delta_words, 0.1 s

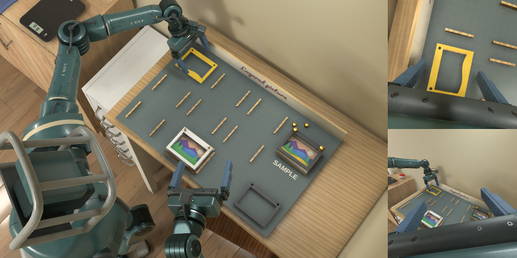R -34 1091 375, 21 26 94, 93 -34 -12, 110. L -69 1417 869, 33 90 -29, -64 -1 -77, 102. Base. Camera 2379, -5 92 40, 100 5 0

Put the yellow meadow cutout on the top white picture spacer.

R right 0 L down 20 near 1 tipaway 0
